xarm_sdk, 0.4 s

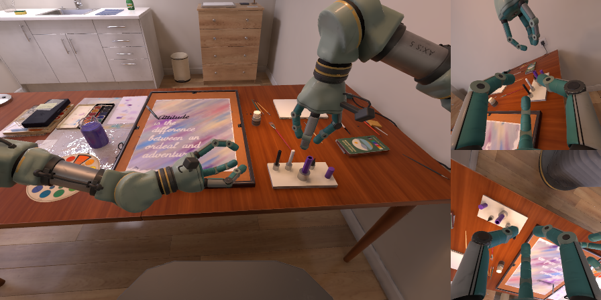R 487 -199 1005, 0 0 -100, 0 100 0, 30, tips 0 -23 146, 20 11 146, -20 11 146. L 460 -25 959, 39 -92 0, -92 -39 0, 44, tips 0 30 147, 26 -15 147, -26 -15 146. Base. Head 0 42. Camera 109 -2 1310, 74 0 -67, 0 -100 0
right.set_servo_cartesian([486.9, -198.7, 1005.0, 179.9, -0.1, -180.0])
right.set_gripper_position(177)
right.move_thumb(0.0, -23.1, 146.4)
right.move_index(19.6, 11.3, 146.4)
right.move_middle(-19.6, 11.3, 146.4)
left.set_servo_cartesian([459.9, -25.2, 959.2, 146.1, -89.7, -33.2])
left.set_gripper_position(265)
left.move_thumb(0.0, 30.4, 146.7)
left.move_index(25.9, -14.6, 146.7)
left.move_middle(-26.2, -15.3, 146.4)
base.move(0.0, 0.0, 0.0)
head.move(0.0, 41.9)

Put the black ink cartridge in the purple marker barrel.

right.set_servo_cartesian([487.1, -198.4, 1004.9, 179.9, -0.1, -179.9])
right.set_gripper_position(176)
right.move_thumb(0.0, -23.0, 146.4)
right.move_index(19.7, 11.1, 147.1)
right.move_middle(-19.7, 11.1, 147.1)
left.set_servo_cartesian([460.2, -24.9, 959.1, 132.6, -89.7, -19.7])
left.move_thumb(0.0, 30.6, 146.7)
left.move_index(26.2, -14.8, 146.8)
left.move_middle(-26.2, -15.6, 146.8)
base.move(22.0, -72.5, 2.3)
